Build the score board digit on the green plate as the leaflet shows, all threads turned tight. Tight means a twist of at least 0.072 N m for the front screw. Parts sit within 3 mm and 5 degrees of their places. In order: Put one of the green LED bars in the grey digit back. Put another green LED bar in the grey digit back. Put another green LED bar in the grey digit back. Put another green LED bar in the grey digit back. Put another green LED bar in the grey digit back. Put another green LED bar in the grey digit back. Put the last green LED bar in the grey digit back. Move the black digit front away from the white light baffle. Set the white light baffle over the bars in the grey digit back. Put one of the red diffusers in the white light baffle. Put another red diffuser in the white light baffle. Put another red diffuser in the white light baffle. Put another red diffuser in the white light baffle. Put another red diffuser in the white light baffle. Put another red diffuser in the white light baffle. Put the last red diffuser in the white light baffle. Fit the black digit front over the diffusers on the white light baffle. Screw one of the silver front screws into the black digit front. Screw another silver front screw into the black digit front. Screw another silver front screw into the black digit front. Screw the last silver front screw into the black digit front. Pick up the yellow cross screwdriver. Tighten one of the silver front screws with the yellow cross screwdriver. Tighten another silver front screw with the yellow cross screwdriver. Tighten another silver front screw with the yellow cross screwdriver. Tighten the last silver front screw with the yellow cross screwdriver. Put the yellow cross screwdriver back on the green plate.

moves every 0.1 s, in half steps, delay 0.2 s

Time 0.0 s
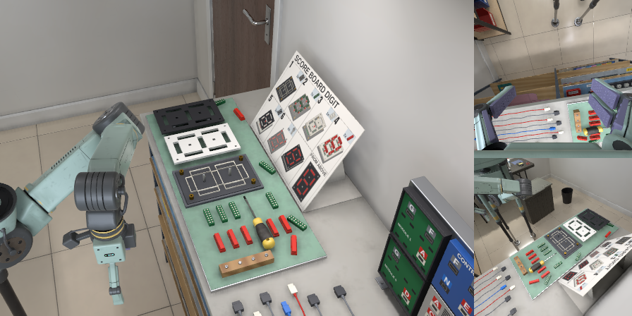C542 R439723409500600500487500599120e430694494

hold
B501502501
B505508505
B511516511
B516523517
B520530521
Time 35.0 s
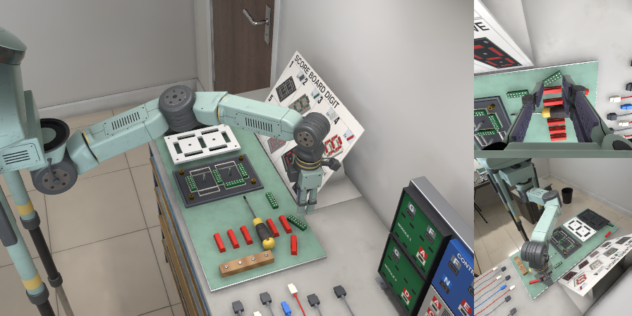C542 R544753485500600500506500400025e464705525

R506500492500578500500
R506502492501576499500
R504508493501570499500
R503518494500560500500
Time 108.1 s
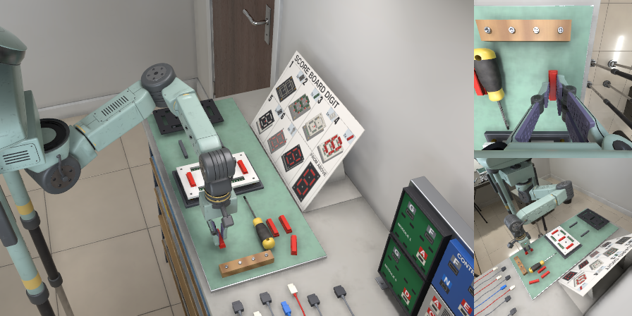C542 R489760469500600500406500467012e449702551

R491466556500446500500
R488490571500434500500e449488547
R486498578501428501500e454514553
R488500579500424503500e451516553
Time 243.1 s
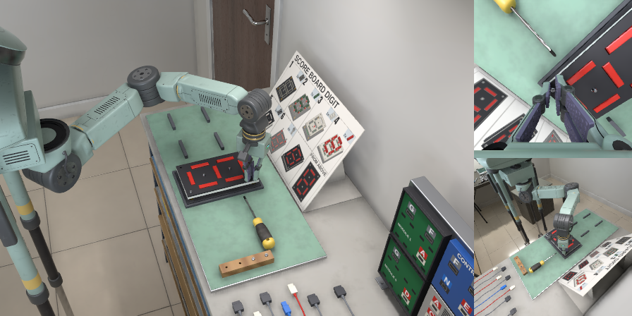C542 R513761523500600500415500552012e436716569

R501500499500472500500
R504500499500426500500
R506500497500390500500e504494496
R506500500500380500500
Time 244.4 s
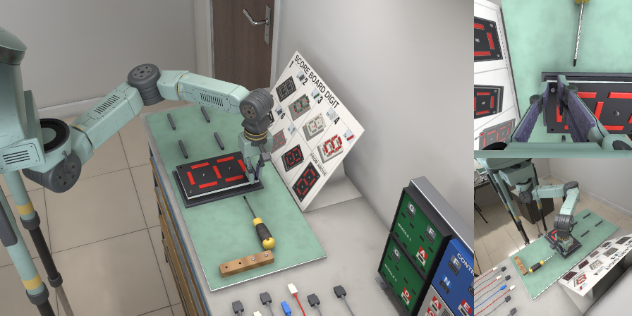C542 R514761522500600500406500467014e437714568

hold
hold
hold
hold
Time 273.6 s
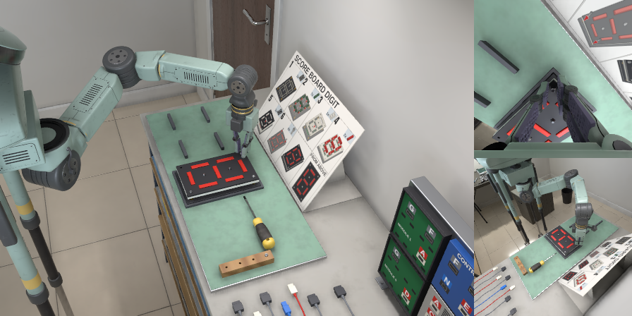C542 R505761551500600500597500475015e419704576

R493500499500374500500
R494500497500376500500
R494500497500404500500
R499500499500450500500
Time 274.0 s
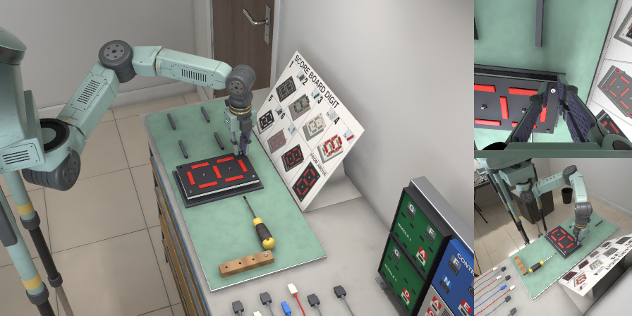C542 R504761551500600500580500560015e417698575

R500500500500486500500
hold
hold
R500500500500500500485
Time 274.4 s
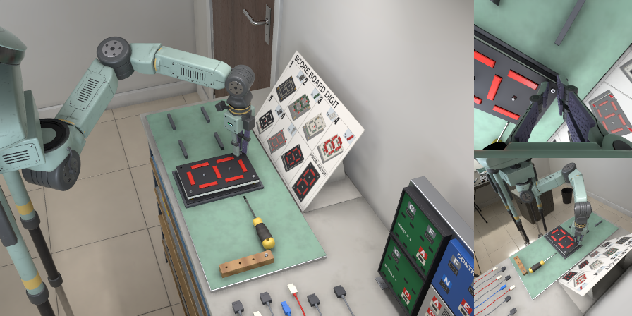C542 R504761551500600500565500576015e417696574

hold
hold
hold
hold
hold
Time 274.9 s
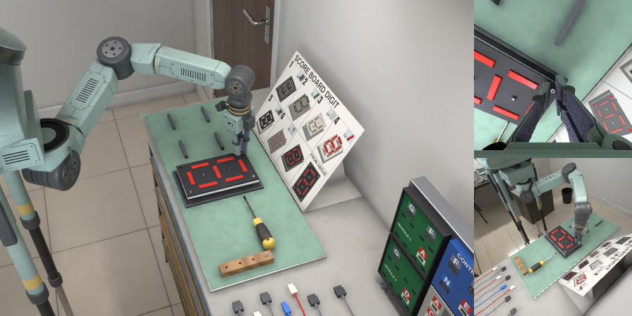C542 R504761551500600500565500576008e417696574

R500498500500526500500
R504498501500574500500e503526509
R506498503500610500500
R507498501500622500500
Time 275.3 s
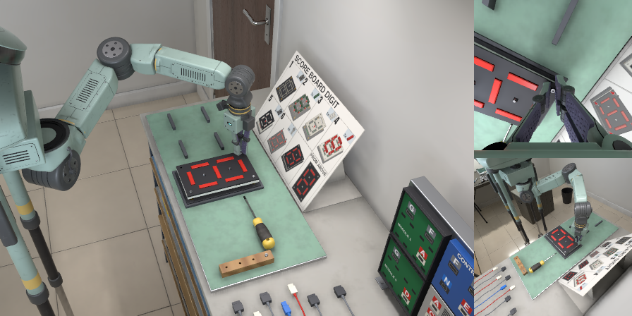C542 R504761551500600500581500559008e417698575

R506498500500624500500
R506498497500622500500
R506498497500622500500
R506498494499626501500
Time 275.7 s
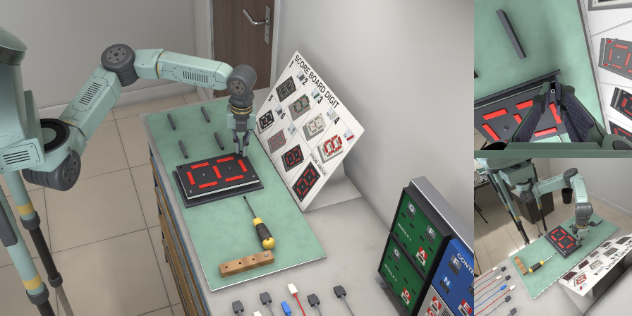C542 R505762551500600501597500475008e419704576

R504498493499626501500
R503498492500622500500
R501498493499622499500
R500498492499622501500
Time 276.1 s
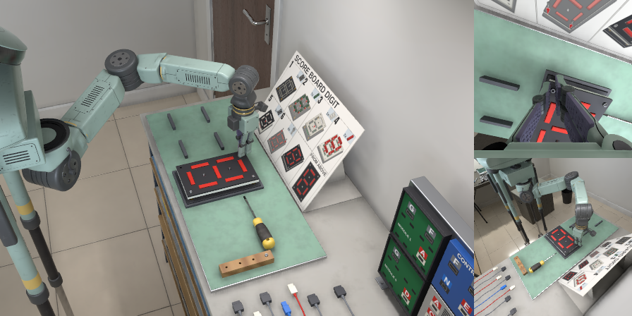C542 R506762550500600501540501408008e420708577

R499498493499624501500
R496498493500626500500
R497498494500598500510
R497498497500550500507
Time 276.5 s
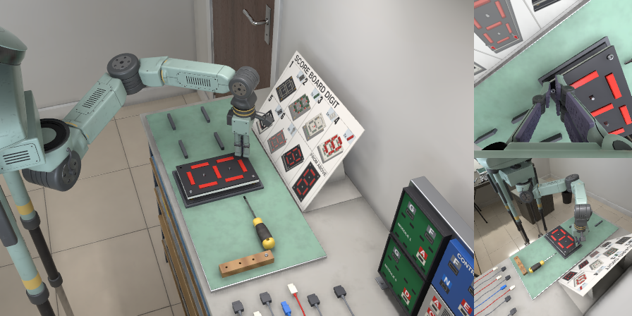C542 R506762549500600500454500411008e421712577

hold
R500500500499502501500
R501500501499474501500
R501500504500426500500e500498500
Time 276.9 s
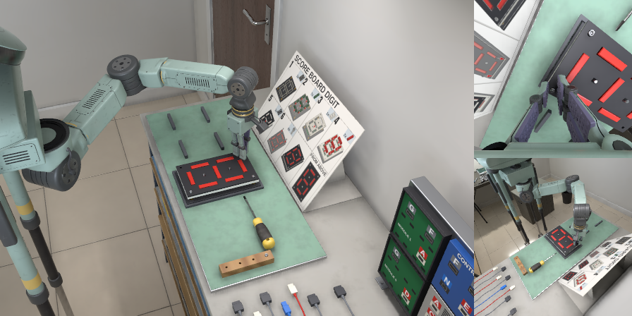C542 R506761548500600500435500424015e421712577

R501500507500388500500
R501500507500378500500
R501500507500374500500
R499502507500376500500
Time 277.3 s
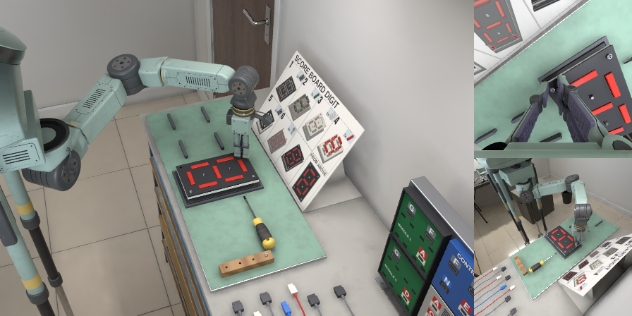C542 R506761549500600500497500400015e421711577

R496500507500374500500
R494500506500374500500
R494500503500376500500
R494500503500376500500
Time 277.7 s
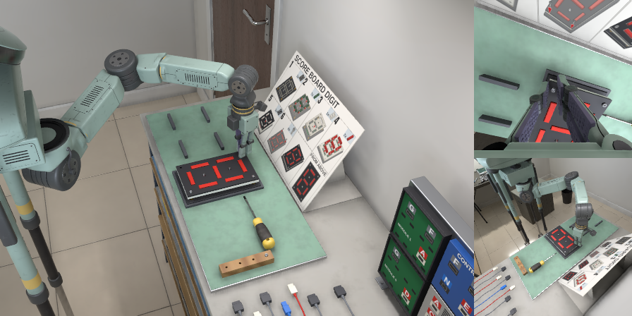C542 R506761551500600500576500436015e419706577

R494500500500376500500
R494500500500376500500e492480497
R493500499500376500500
R494500497500376500500
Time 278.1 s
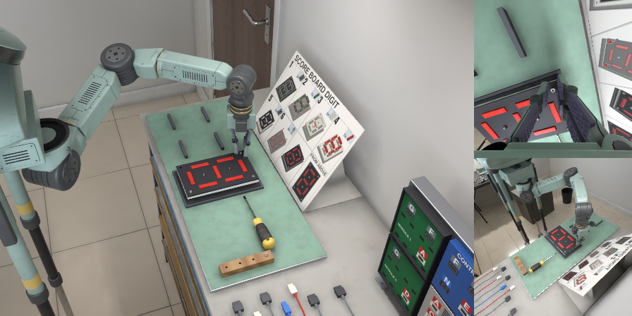C542 R505761551500600500598500520015e418701576

R496500496500402500500
R497500497500450500500
hold
hold
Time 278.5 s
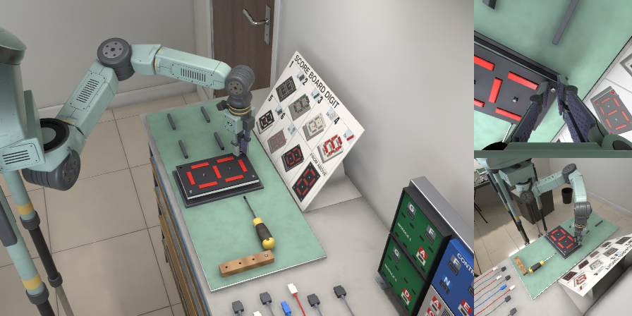C542 R504761550500600500565500576015e417697575

hold
R500500500500500500485
hold
hold
hold
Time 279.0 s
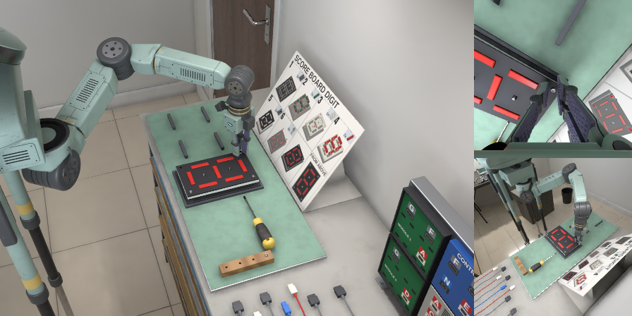C542 R503761550500600500565500576013e416697575

hold
hold
R503498500500528500500
R504498501500576500500
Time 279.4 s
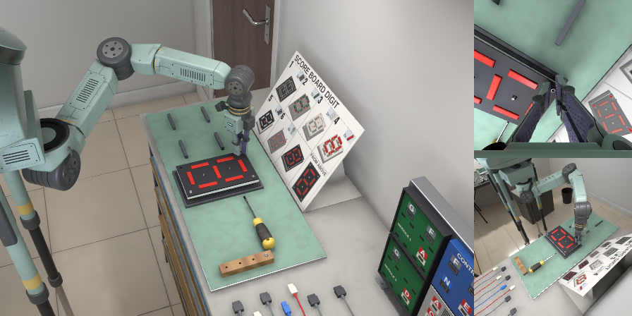C542 R504762551500600500565500576008e416697575

R506498503500610500500
R507498501500622500500
R506498500500622500500
R507498499500622500500
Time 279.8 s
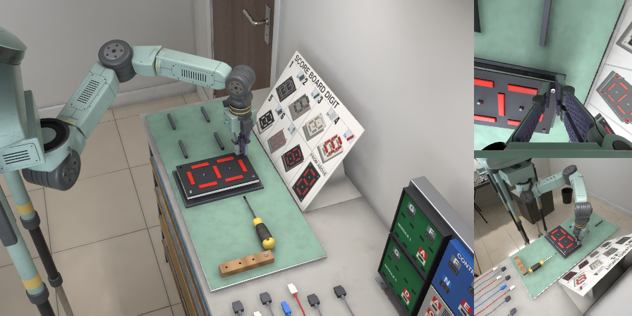C542 R504762551500600500596500529008e418701576

R506498497500624500500e508532506
R507498496499626501500
R506498494499626501500
R504498493500626500500
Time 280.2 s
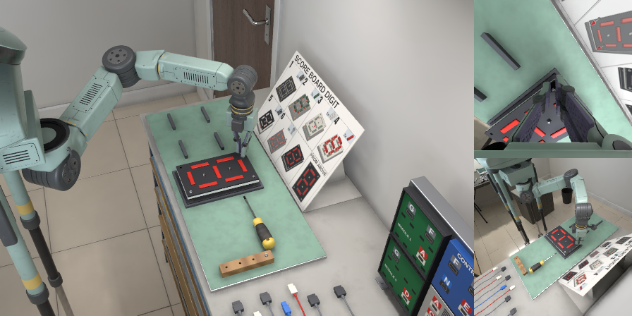C542 R506762551500600501583500444008e420707577

R501498493499624499500
R500498494499622499500
R499498493500622500500
R497498494500626500500
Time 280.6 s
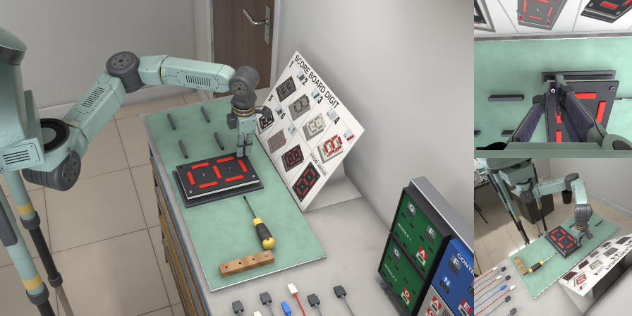C542 R507762550500600500508500400008e421711577

R497498494499600501510
R497498497499548501507
R499498499500514500500
hold
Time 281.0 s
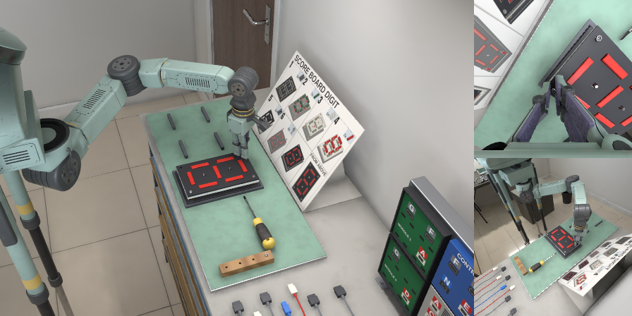C542 R506761548500600500437500423011e421713577

R501500501500472500500
R501502504500424500500
R501500507500390500500
R501500507500376500500
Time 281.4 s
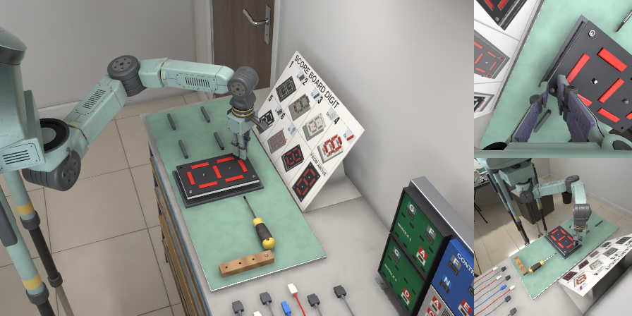C542 R506761548500600500446500416015e421712577

R501500507500374500500e499490499
R499500507500376500500
R497500506500376500500
R494500506500376500500
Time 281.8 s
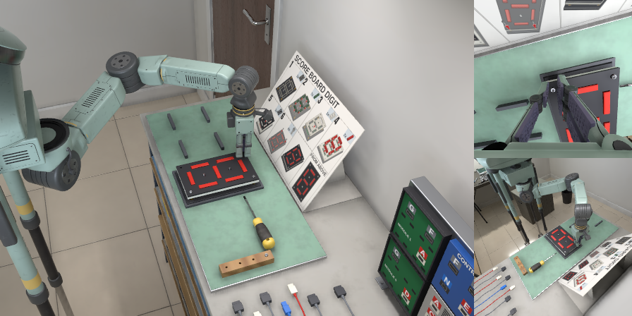C542 R506761550500600500530500405015e420709577

R494500503499378499500
R494500503499376499500
R493500501500376500500
R493500501500378500500
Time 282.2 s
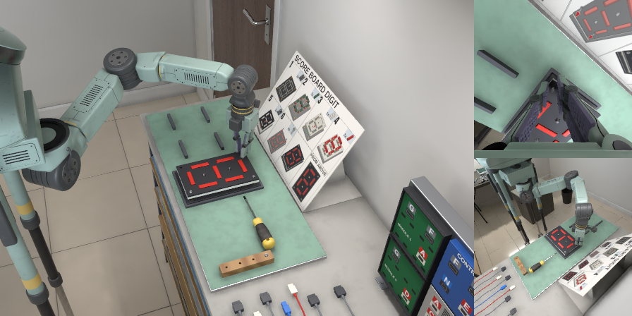C542 R505761551500600500594500465015e418705577

R493500499500378500500
R494500497500374500500
R497500497500402500500
R500500497500448500500
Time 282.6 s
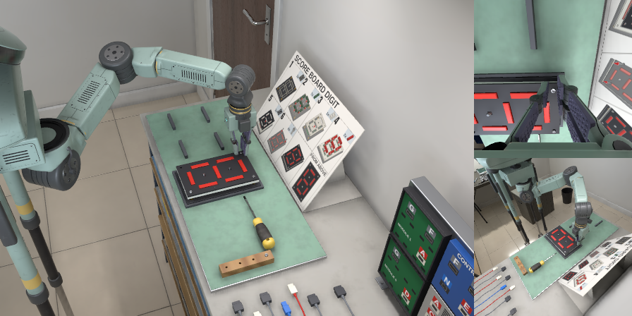C542 R504761551500600500587500550015e417698575

R499500499
hold
hold
R500500500500500500485
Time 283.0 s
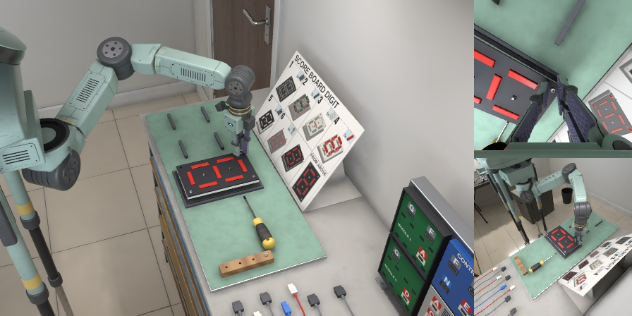C542 R504761550500600500565500576015e417697575

hold
R500502500
hold
hold
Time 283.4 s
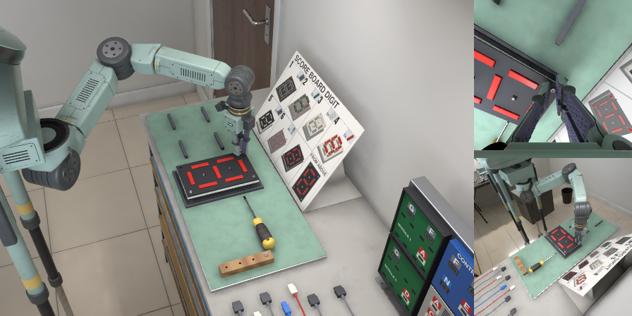C542 R504761551500600500565500576009e417697575

hold
R501500501500528500500e500516506
R503500503500576500500
R506500503499610501500
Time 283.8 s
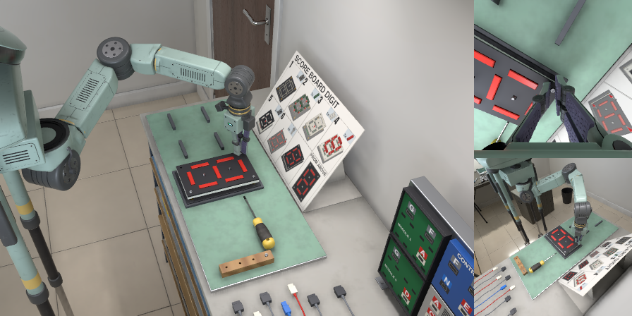C542 R504761551500600501570500572008e417698575

R507500501499622501500
R506500500500622500500
R507500499500624500500
R506500497500624500500
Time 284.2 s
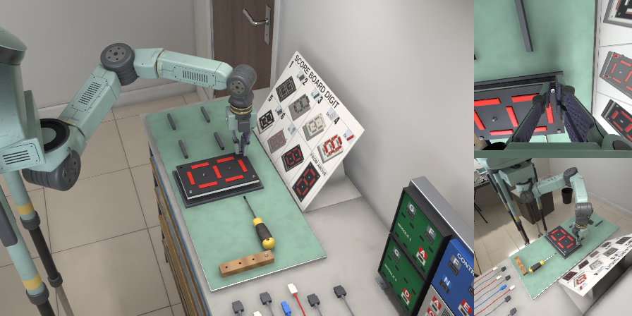C542 R505761551500600500600500496008e418703576

R504500496499622499500
R503500494499624499500
R503500494500624500500
R501500493500624500500
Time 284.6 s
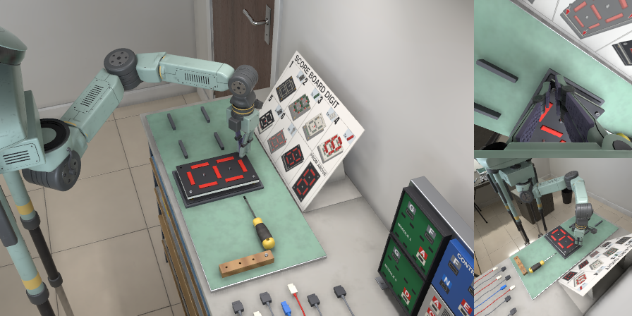C542 R506762550500600500560500420008e420708577

R500500492500626500500
R499500493500624500500
R496500493501626501500
R496500496501598501510
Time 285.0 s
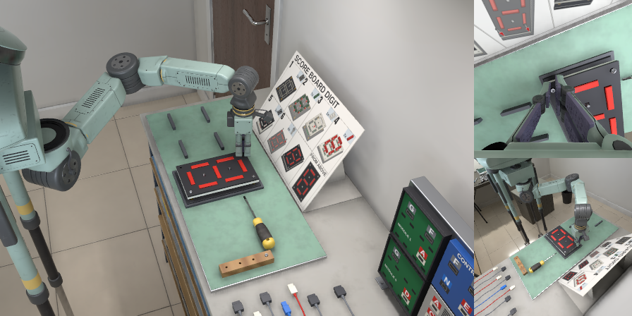C542 R506762549501600500475500403008e421711577

R499498499499548501507
hold
hold
hold
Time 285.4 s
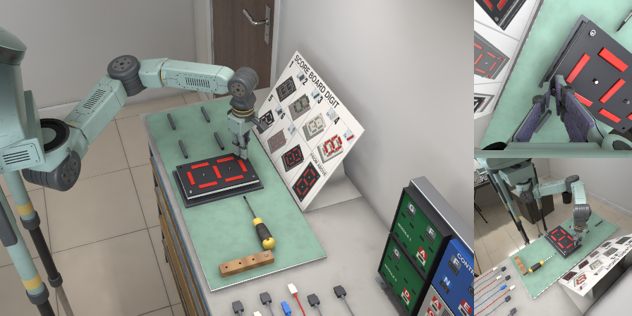C542 R506762548500600500435500424008e421713577

hold
hold
hold
R500500500500474500500e503506500
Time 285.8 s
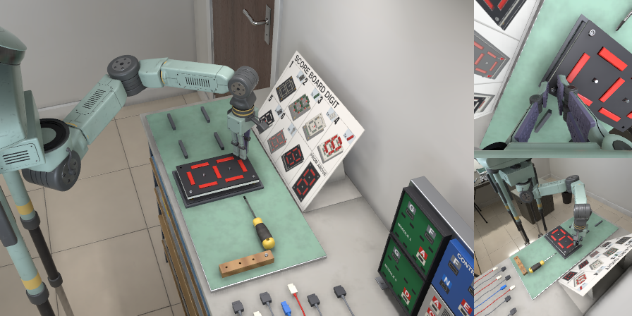C542 R506761548500600500435500424015e421713577

R500500503500426500500
R503502506500390500500
R501500507500378500500
R500500506500376500500
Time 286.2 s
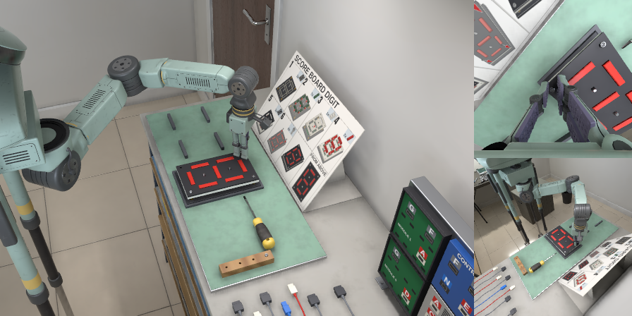C542 R506761549500600500475500403015e421712577

R499500507500374500500
R496500507500374500500
R496500507500376500500
R496500504500374500500
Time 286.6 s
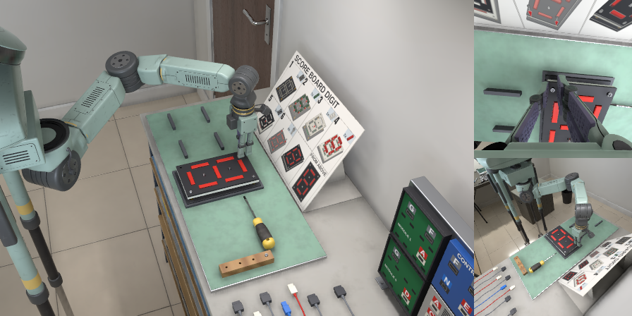C542 R506761550500600500559500420015e420708577

R494498503500376500500
R493500501500376500500
R493500499500374500500e490482498
R494500497500376500500
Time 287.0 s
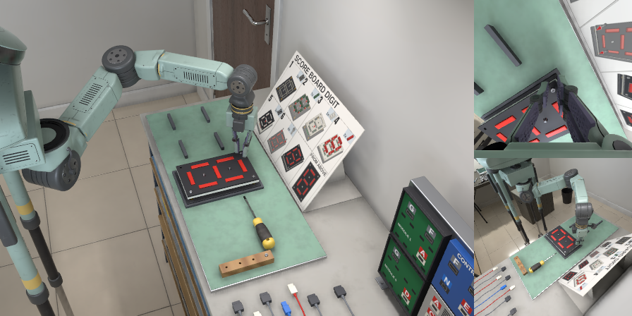C542 R505761551500600500600500497015e418703576

R494500497500374500500
R496500499500400500500
R496500499500448500500
hold
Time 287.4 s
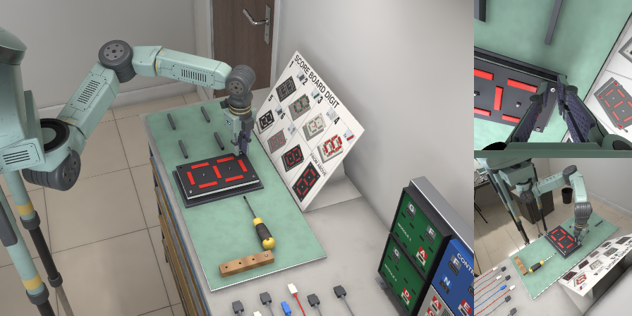C542 R504761551500600500570500572015e417698575

hold
hold
R501500499500502500485
hold
R500502500
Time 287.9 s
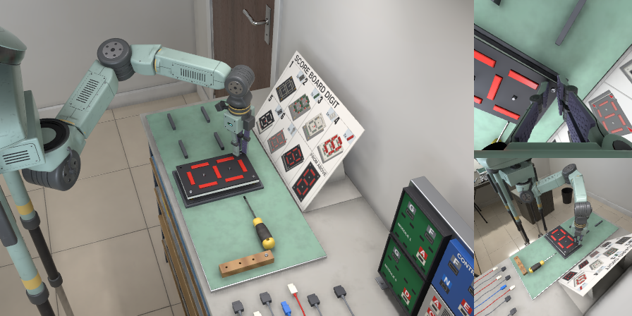C542 R503761550500600500565500576015e417698575

hold
hold
hold
R501502501500526500500
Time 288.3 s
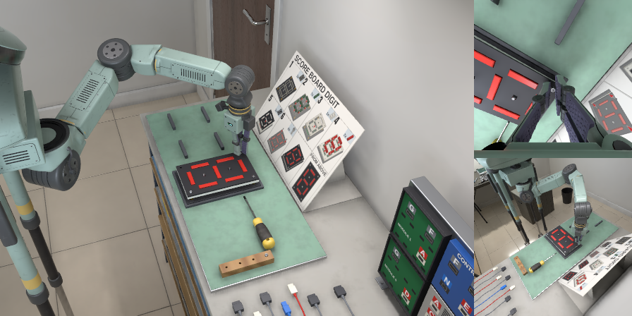C542 R504761550500600500565500576008e417698575

R503502503500574500500
R504502504500610500500
R506502503500622500500
R507502501500628500500
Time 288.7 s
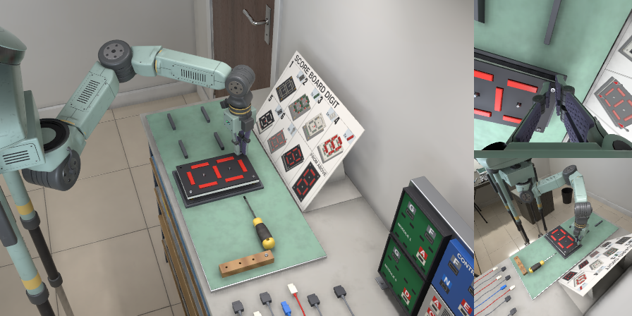C542 R504761551500600500591500541008e417701576

R506500500500624500500
R507500499500624500500
R506500497500622500500
R504500496500624500500
